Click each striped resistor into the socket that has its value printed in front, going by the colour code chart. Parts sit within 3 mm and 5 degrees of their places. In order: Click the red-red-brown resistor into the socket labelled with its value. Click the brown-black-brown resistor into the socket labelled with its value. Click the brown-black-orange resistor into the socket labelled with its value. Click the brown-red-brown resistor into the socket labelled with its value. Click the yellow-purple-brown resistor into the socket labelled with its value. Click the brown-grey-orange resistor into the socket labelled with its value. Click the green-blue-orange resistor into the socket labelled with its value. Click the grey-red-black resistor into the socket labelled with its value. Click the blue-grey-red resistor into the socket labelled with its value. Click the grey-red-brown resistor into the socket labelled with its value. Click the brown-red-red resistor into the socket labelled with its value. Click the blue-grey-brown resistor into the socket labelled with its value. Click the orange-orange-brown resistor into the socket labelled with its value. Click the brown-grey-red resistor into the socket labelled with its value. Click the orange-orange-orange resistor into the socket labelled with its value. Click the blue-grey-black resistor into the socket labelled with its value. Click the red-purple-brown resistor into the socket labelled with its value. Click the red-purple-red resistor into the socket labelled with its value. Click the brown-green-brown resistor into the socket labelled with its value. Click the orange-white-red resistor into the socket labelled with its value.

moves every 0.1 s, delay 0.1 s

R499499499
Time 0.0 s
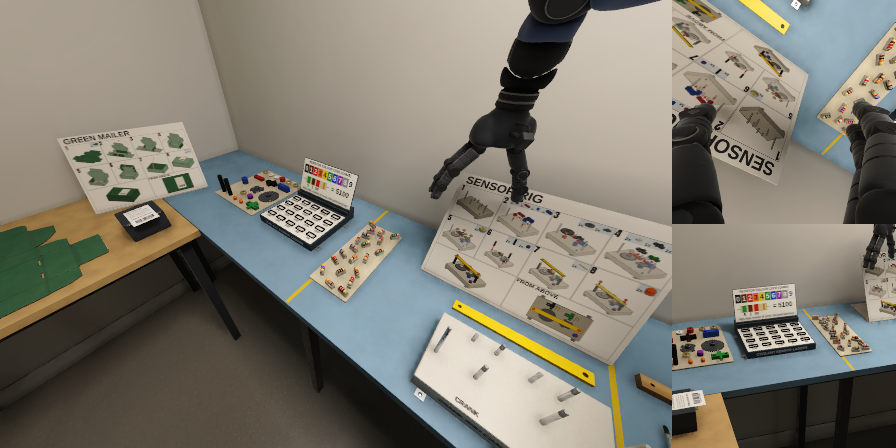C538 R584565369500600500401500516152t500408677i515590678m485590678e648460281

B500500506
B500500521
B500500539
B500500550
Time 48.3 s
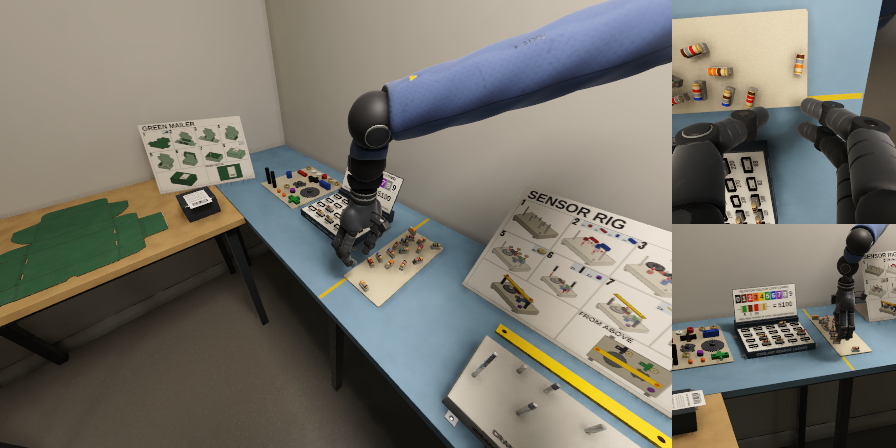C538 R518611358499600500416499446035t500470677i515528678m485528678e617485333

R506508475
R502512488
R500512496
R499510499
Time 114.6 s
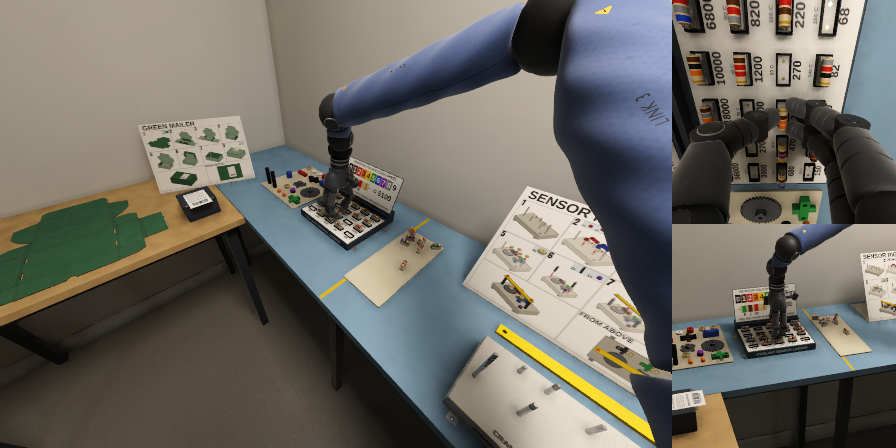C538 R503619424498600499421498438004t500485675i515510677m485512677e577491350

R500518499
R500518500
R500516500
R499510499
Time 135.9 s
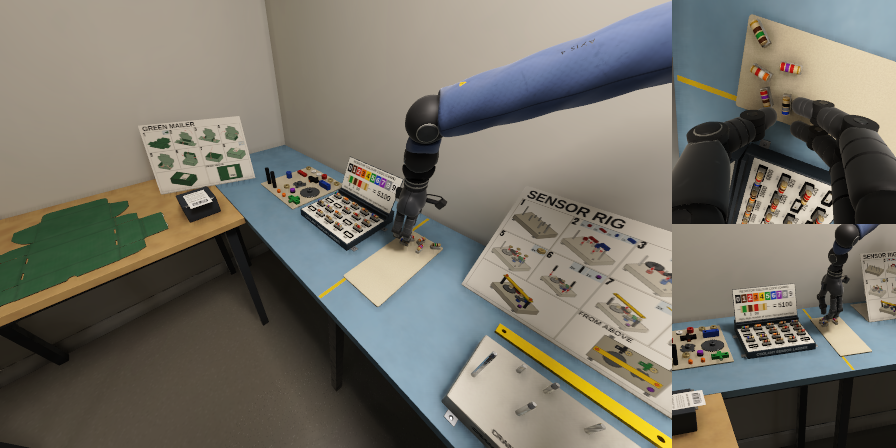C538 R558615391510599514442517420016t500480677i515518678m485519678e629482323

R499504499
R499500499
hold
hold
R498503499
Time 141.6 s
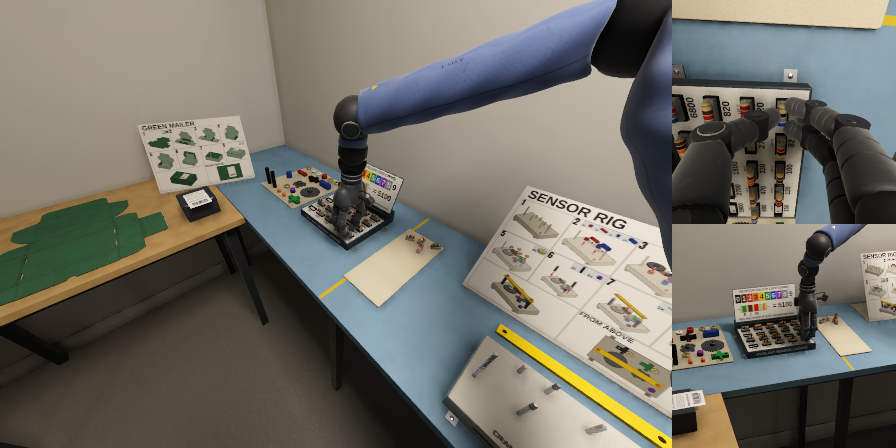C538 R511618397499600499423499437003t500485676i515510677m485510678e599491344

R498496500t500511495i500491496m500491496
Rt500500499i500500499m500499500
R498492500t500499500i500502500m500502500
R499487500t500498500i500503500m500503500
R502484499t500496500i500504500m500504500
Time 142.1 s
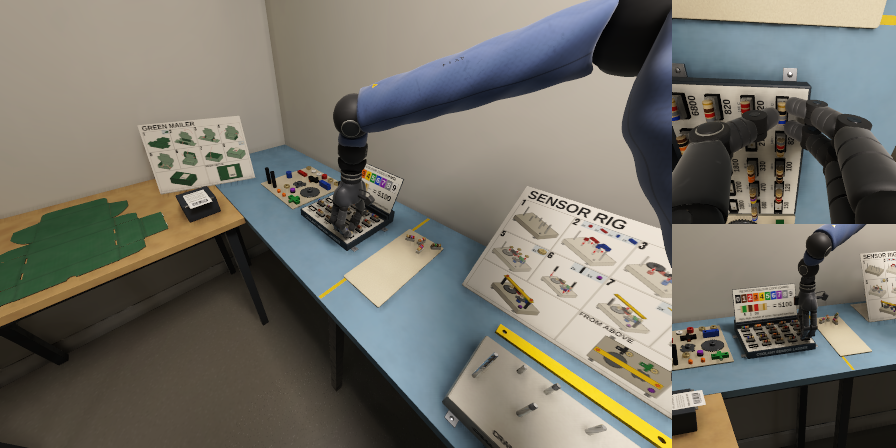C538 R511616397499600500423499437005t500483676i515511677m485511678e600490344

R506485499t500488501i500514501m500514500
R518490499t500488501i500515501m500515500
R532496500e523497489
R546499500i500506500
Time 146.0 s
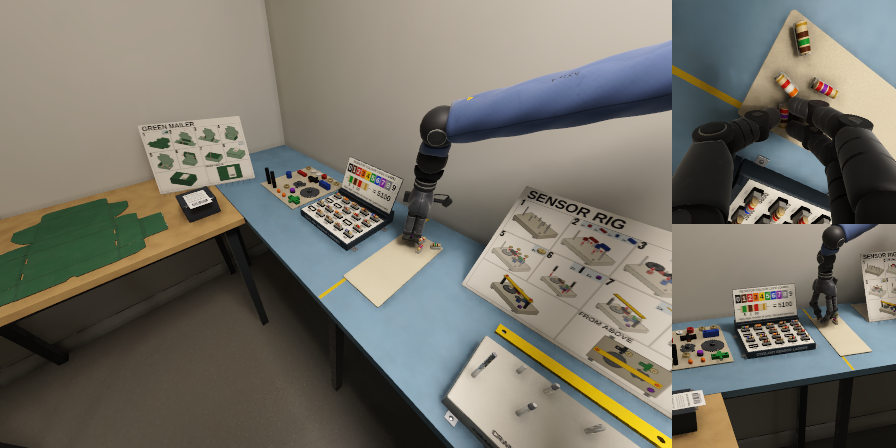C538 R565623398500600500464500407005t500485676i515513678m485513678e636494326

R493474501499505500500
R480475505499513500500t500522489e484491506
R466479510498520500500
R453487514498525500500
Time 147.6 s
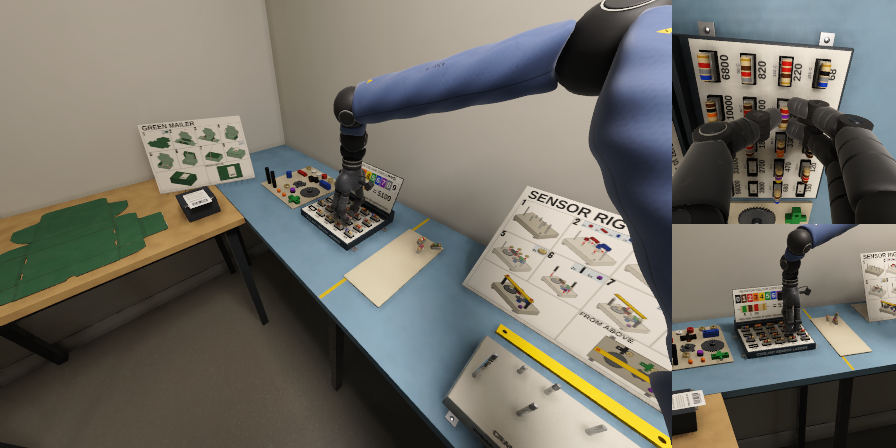C538 R512616414497600497424496435004t500486675i515513678m485512677e595497348

hold
R500500500500498500500
R500501501499496501500
R499503501
R498504500
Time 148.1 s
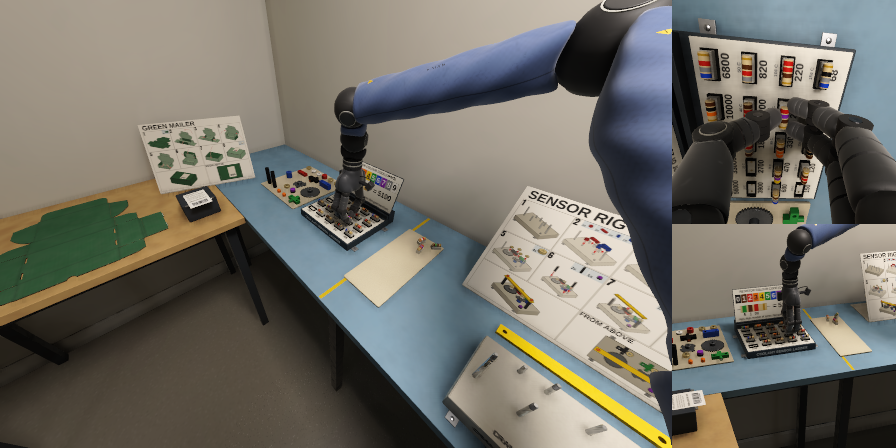C538 R512616414497600496427495432004t500486675i515513678m485512677e595498349

R498505500e495502502
R499505499e496502502
R499507499e498505503
R499511499500499500500e499510505
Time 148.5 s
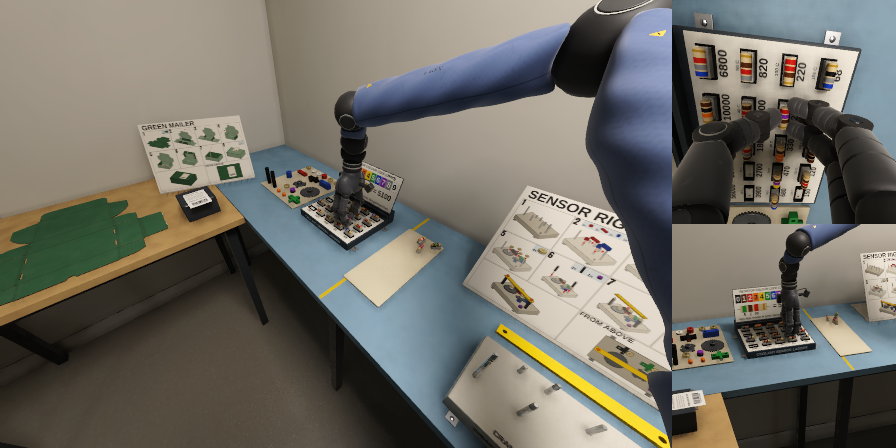C538 R512618414497600496427495432004t500486675i515513678m485512677e594498349

R499515499
R499518499
hold
R499515499
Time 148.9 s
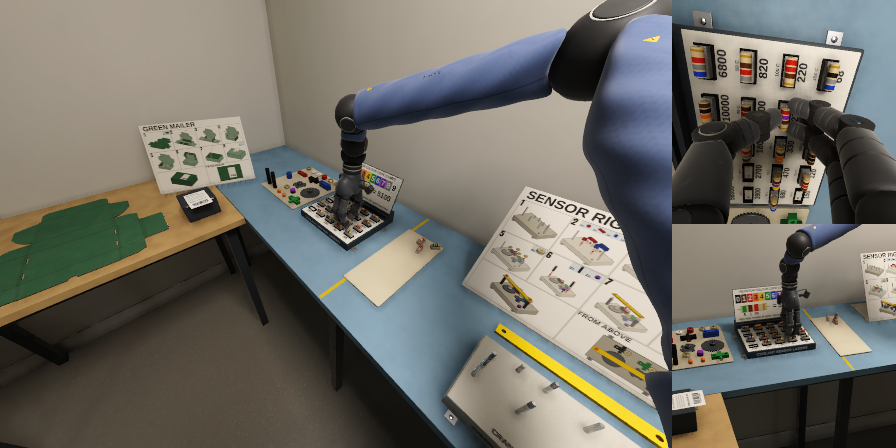C538 R512620415496600496427495431003t500487675i515514676m485513677e594499351

R499509499
R499502499
R498497499
R498494499
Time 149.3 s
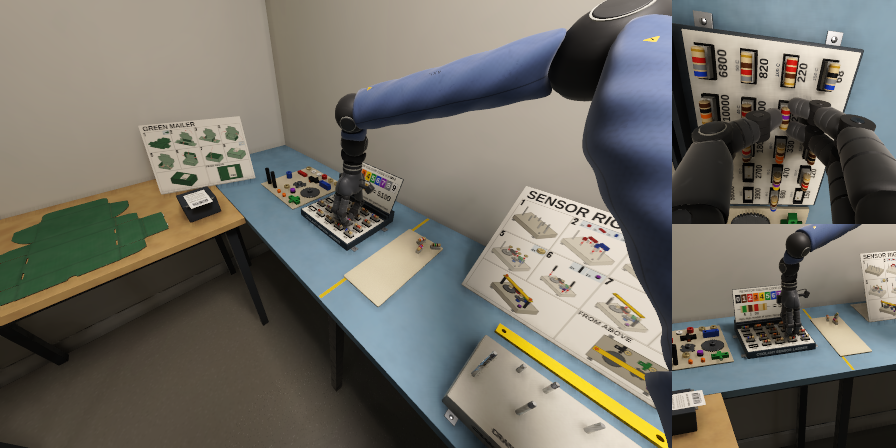C538 R512619415496600496427495431004t500487675i515514677m485513677e594499350

R498494499
R498494499
hold
hold
R499496499t500517493i500487495m500487495
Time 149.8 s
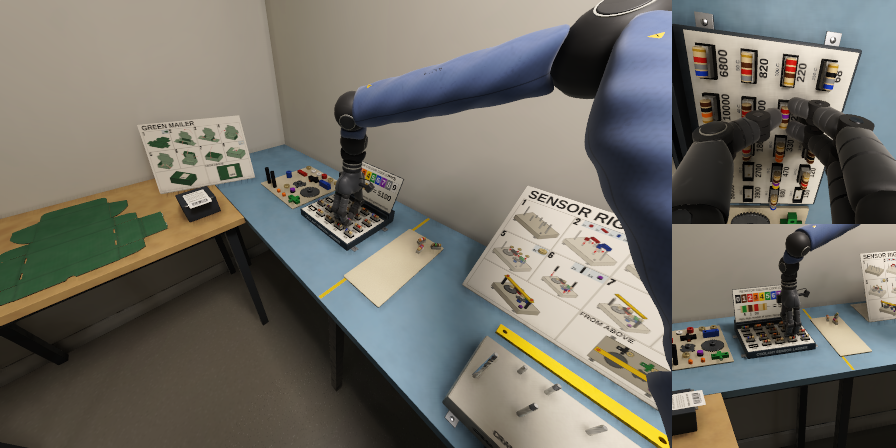C538 R512618414497600496427495431004t500487675i515513677m485513677e594498349

Rt500506498i500495499m500496499
R499491499t500499500i500501500m500501500
R500486499500501500500t500498499i500502499m500502499
R505483496500506499500t500497499i500504499m500503499
R513485491500513499500t500490500i500510500m500510500
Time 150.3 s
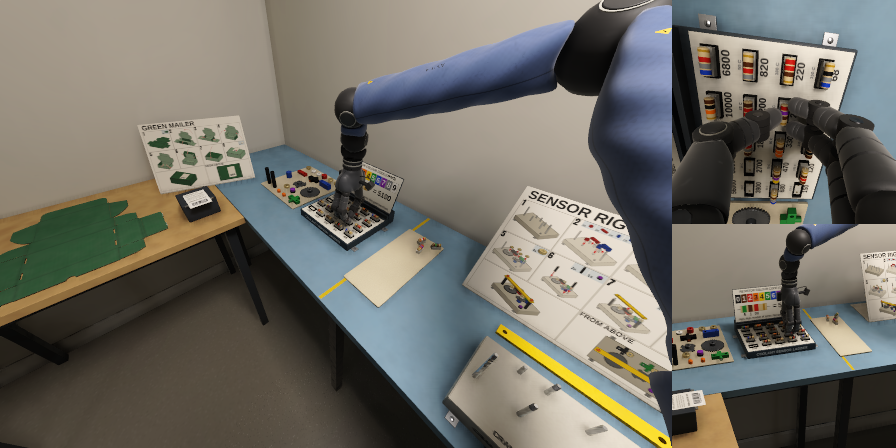C538 R512615414497600496426495433006t500485675i515515677m485514677e596496347

R525490485501521499500t500486501i500513501m500513501e530500490
R536495480501528499500m500511501e541503486
R543498476500532499500t500493501m500507501e548507483
R545499475500534499500e545500479
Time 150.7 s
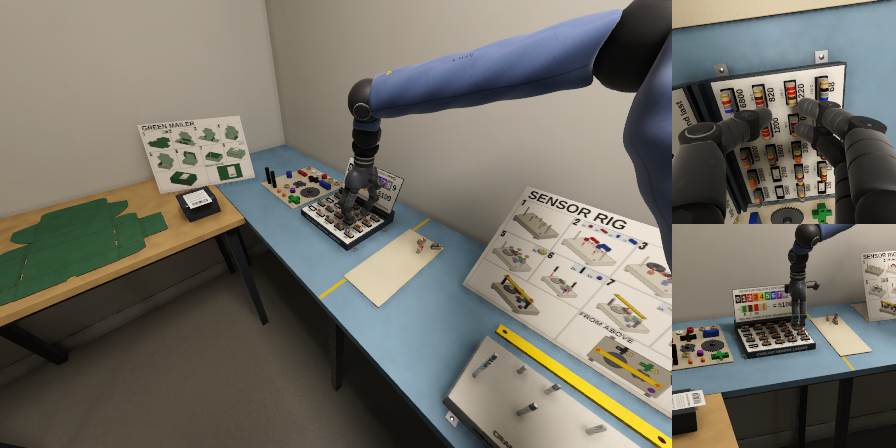C538 R522611409497600498411497455030t500473676i515526678m485525678e607495343

R546499475500534499500e541493475
R545498474499534499500e540496475
R546499473499534499500e543505475
R547500474499534498500e543509475
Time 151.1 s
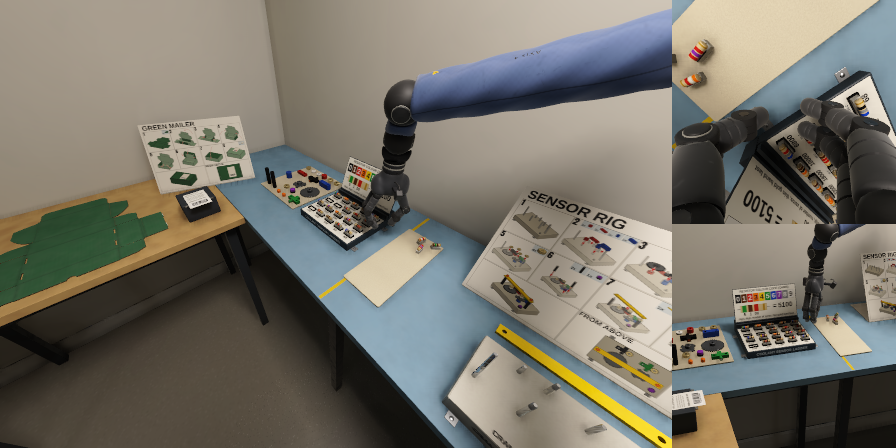C538 R545611397498600500401498510035t500471676i515528678m485528678e631494330

R545501475499533498500e535501474
R541502477499532498500e528493473
R533506481499528499500e524500479
R524511486499522499500e520510488
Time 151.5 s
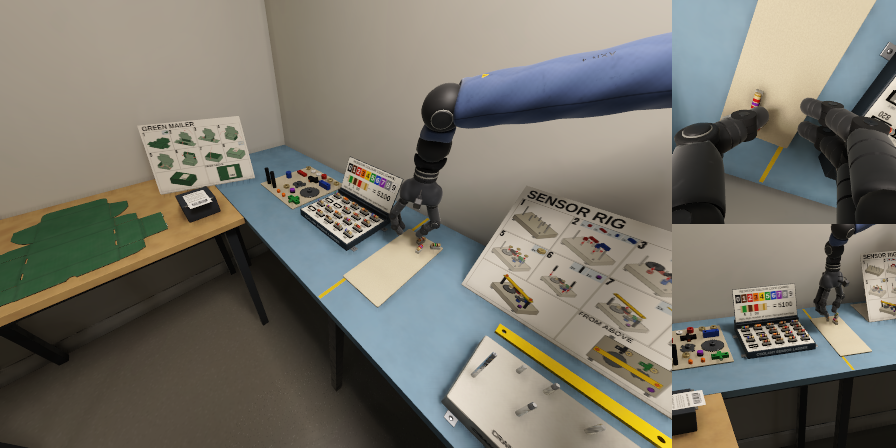C538 R561612388499600500414499551035t500471676i515528678m485528678e642494321

R513513492499513499500e512511496
R504510497
R500504499
hold
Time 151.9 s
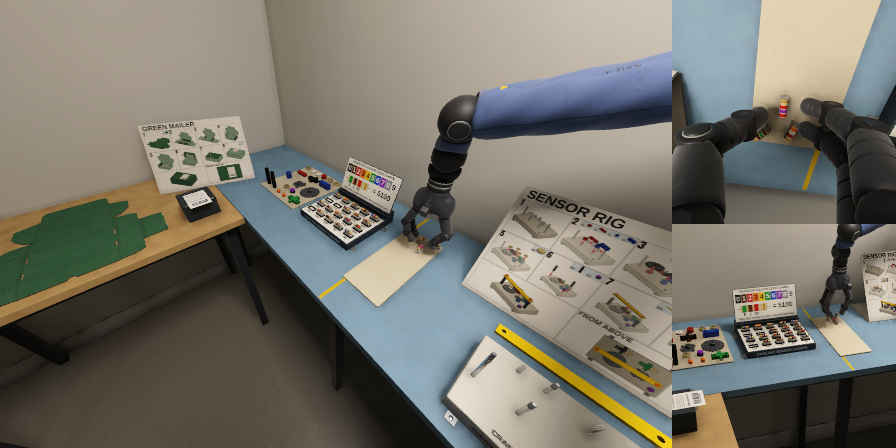C538 R569618384500600499427500568035t500471676i515528678m485528678e647497318

R499498499500500500500
hold
R499500499t500504500i500496500m500495500
R499503499t500505500i500495500
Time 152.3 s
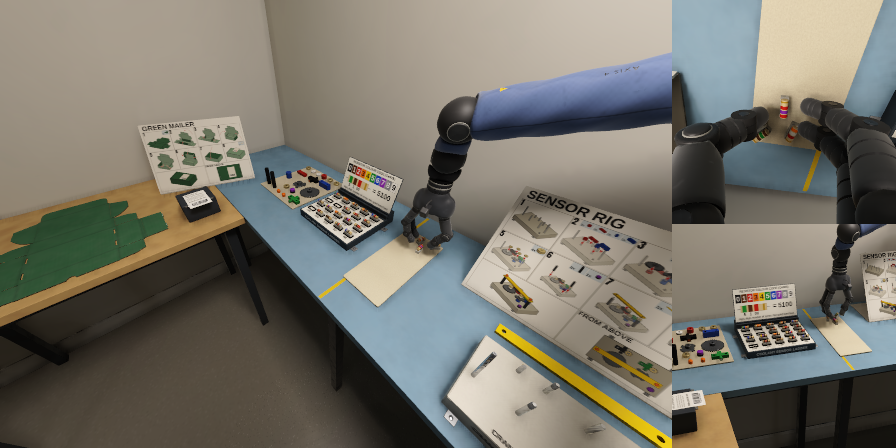C538 R569618384500600499427500568035t500471676i515528678m485528678e648497318

R498507499i500495500m500495500
R498511500500501500500t500505500i500495500m500495500
R499513500t500505500i500495500m500495500
R499511499t500505500i500495500m500495500
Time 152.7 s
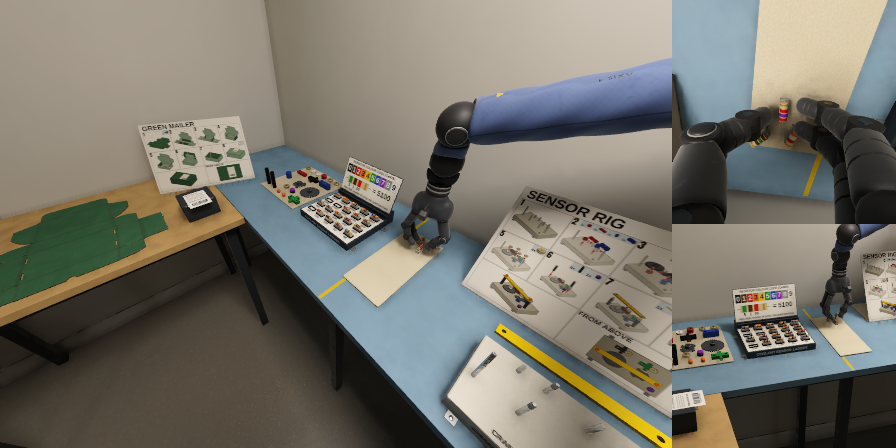C538 R569622384500600499427500569022t500477676i515522678m485522678e648500319

R499506499t500505500i500495500m500494500
Rt500505500i500495500m500495500
R499499499t500505500i500495500m500494500
Rt500505500i500495500m500494500
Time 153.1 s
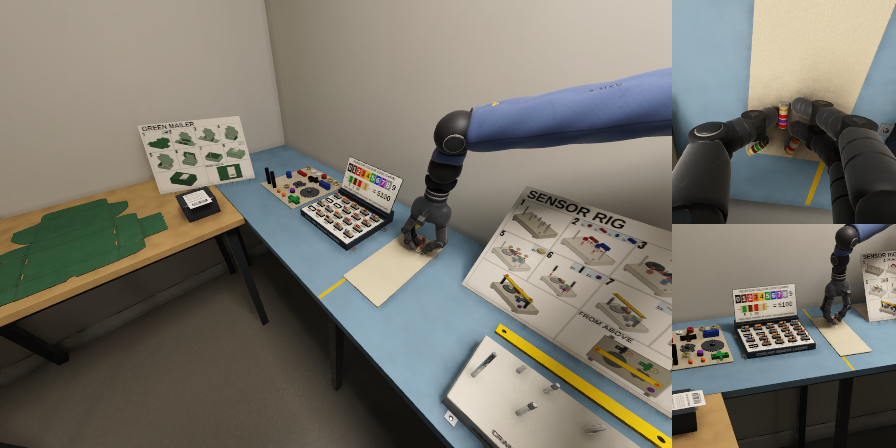C538 R569624384500600499428500569012t500482676i515517678m485516678e648501320

Rt500502500i500495500m500494500
Rt500504498i500496498m500496498
R499498499t500513494i500490495m500490495
R499494499t500522489i500484492m500484492
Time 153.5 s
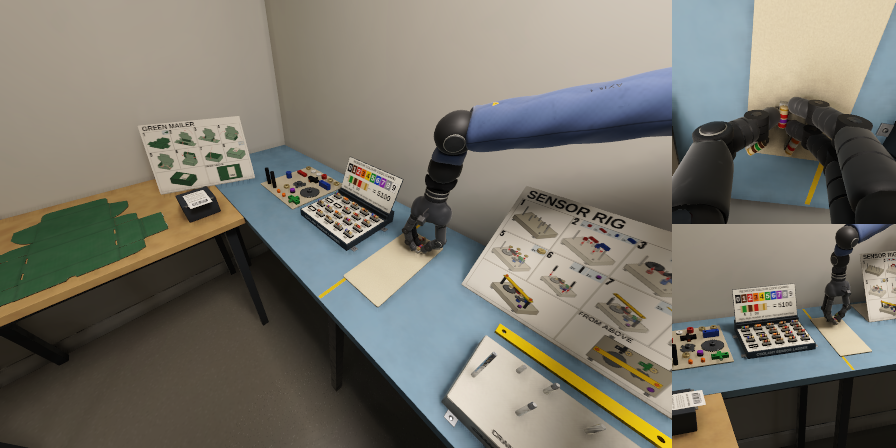C538 R569624384500600499427500569006t500484677i515513679m485513679e648501320

R498488500500499500500t500523488i500483492m500483492
R493479504500495500500m500483492e493488500
R485473511500490500500t500517492i500486494m500487494e485483504
R473471522500482500500t500515493i500488495m500488495e473482513
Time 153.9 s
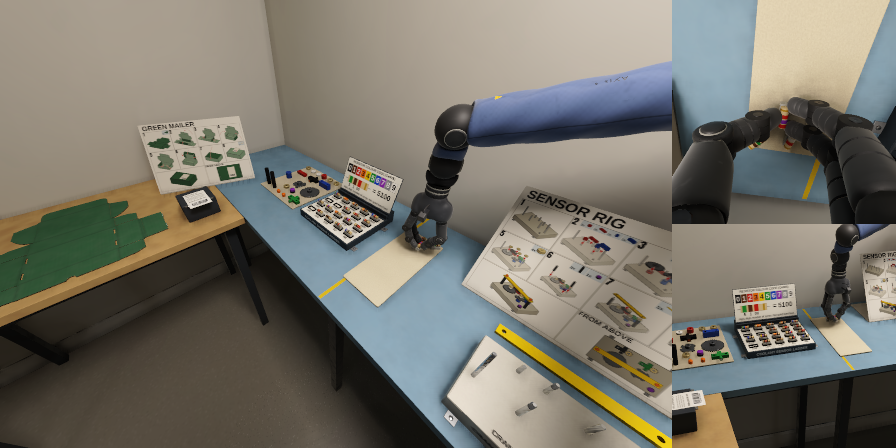C538 R568620385500600499426500567003t500486676i515513678m485512678e647498319

R464474530500476500500e463484521
R457482536500473500500t500516493i500487495m500487495e456488527
R454491538501472501500t500519492i500485494m500485494e452493530
R453496539501472501500t500521490i500483493m500483493e450496530
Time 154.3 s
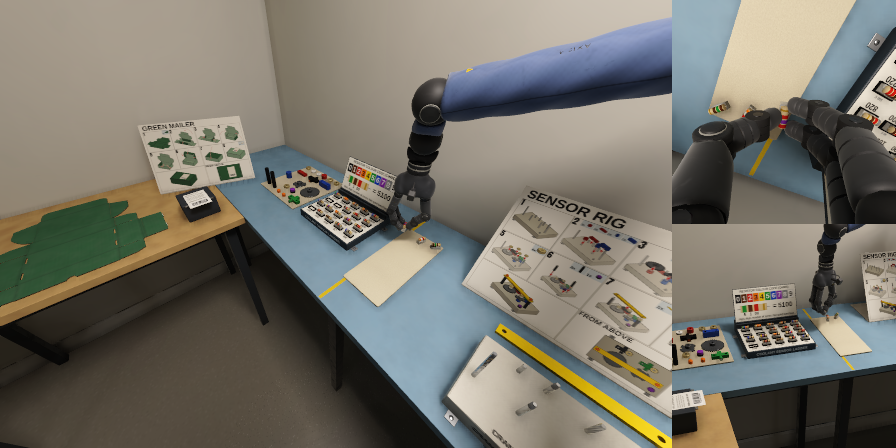C538 R554609397499600499408500540004t500486676i515513678m485512678e632490327

R453498539501472501500t500522489i500482492m500482492e448499529
R453499539501472501500e445501527
R453499539501472501500e444502525
R453498539501472501500e441502523
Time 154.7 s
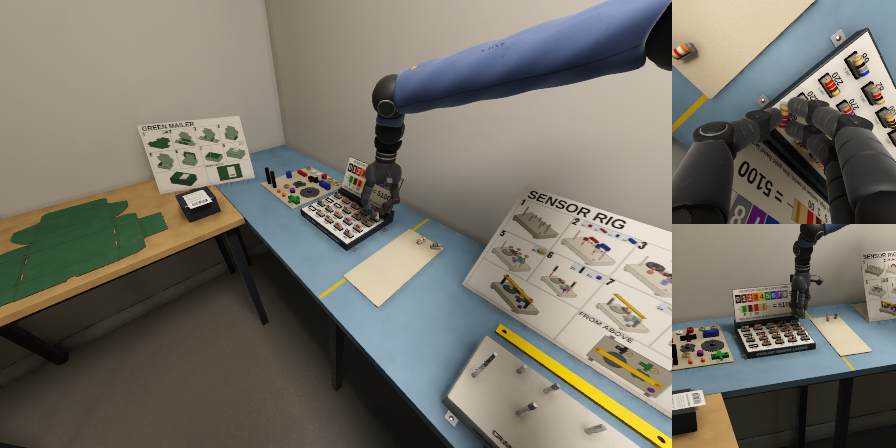C538 R534609414499600498400499499003t500487676i515513678m485512678e608489339

R454499539501472501500e438504521
R455501538501472501500e438507518
R457504536501473501500e438510516
R465509529501477501500
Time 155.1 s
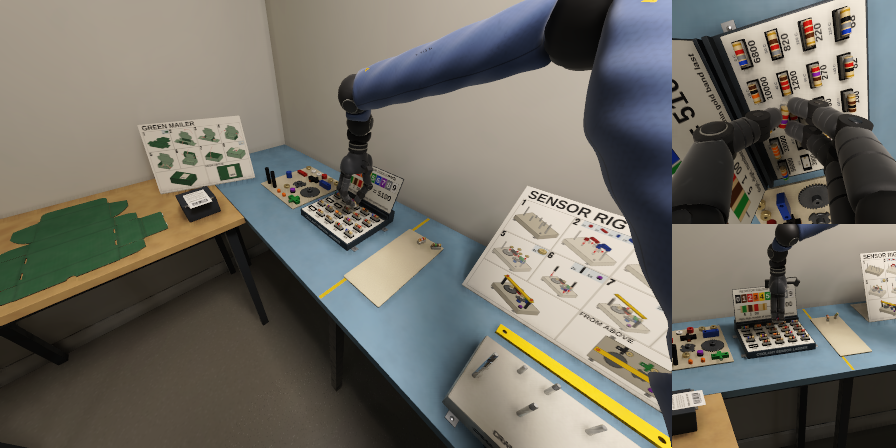C538 R513609433498600497411496454003t500487676i515513678m485512678e575490349

R475513521501482501500
R487513511501489500500
R495510504
R499505500t500519491i500484493m500484493
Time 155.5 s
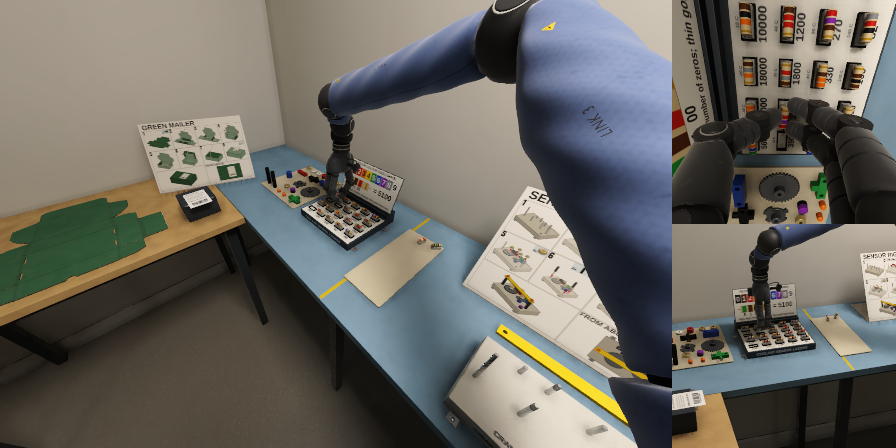C538 R504615440498600496424496435003t500487676i515513678m485512678e564495352

Rt500515494i500487495m500488495
hold
Rt500515493
R499499499501500501500
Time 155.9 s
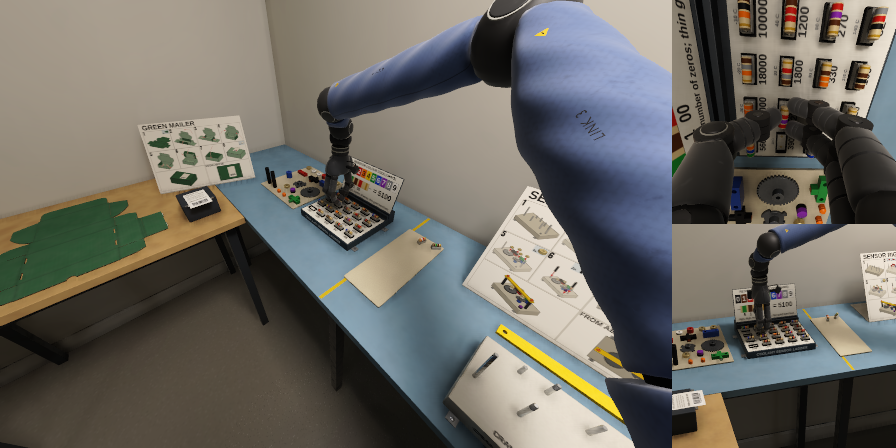C538 R504616441498600497424496435004t500486676i515513678m485512678e565495352

R499500499500497501500
R500501499500494501500
R498503499500495501500
R498504500
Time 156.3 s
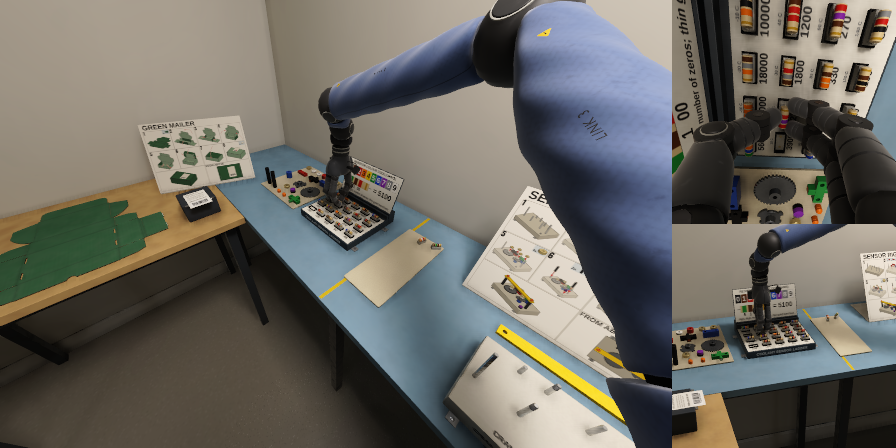C538 R504616441497600497428496431004t500486676i515513678m485512678e566495352

R498505500
R499505499
R499507499
R499513499t500517492i500485494m500486494
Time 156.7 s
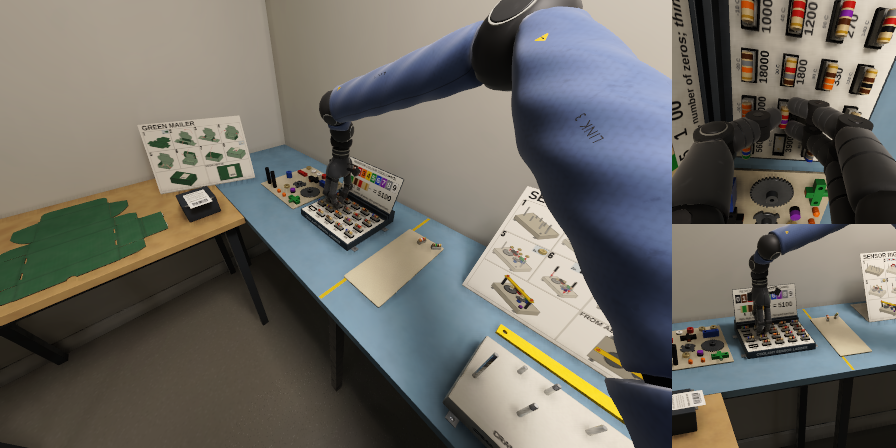C538 R504618441496600497428495431004t500486676i515513678m485512678e566496353

R499516499t500519491i500483493m500484493
R499518499t500522489i500482492m500482492
R499518499
R499516499t500521490
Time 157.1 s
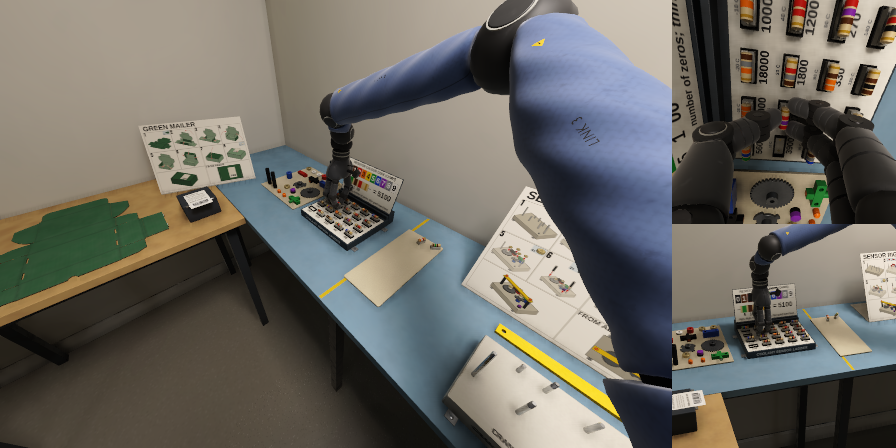C538 R504619442496600497428495431003t500487675i515513677m485512678e566498355

R498510499
R498503498
R498498498
R499495498
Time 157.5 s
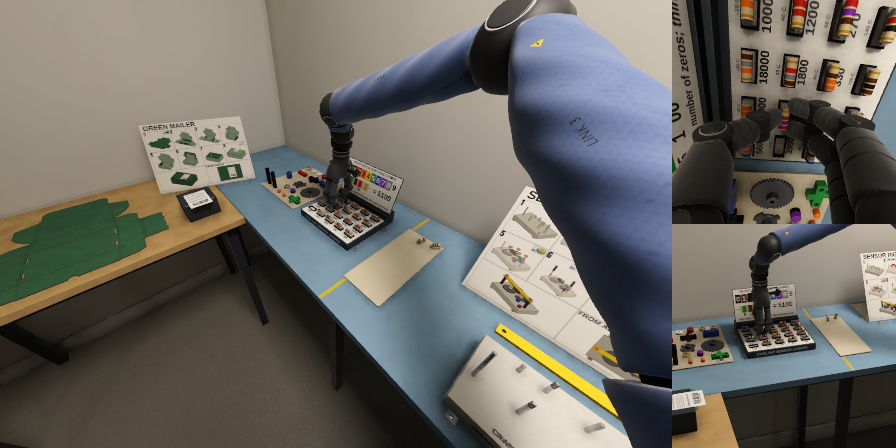C538 R504619442496600497428495431003t500487675i515514677m485512678e565498354

R499494498
hold
hold
R498496499t500511495i500491496m500491496
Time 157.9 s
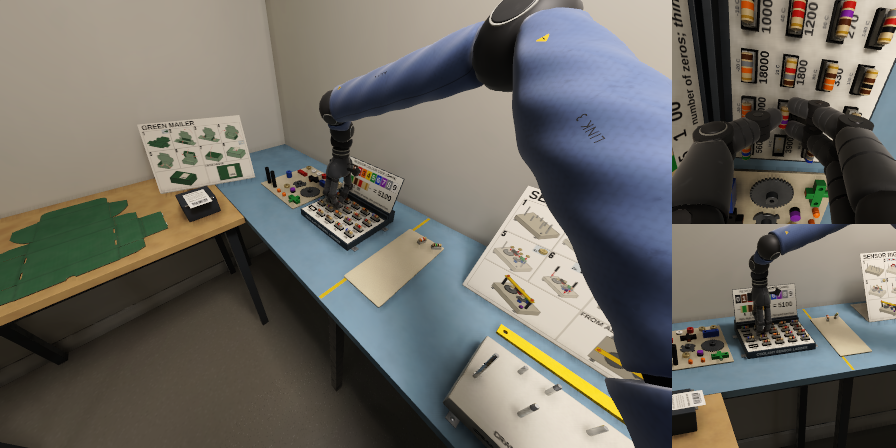C538 R504618441496600497428495431003t500487676i515513678m485512678e566496353

Rt500501500i500501500m500501500
R499492499t500499500i500502500m500502500
R500487498t500498500i500503500m500503500
R504485492t500496499i500504500m500504500e502490495
R511485485t500489500i500510500m500511500e512487493
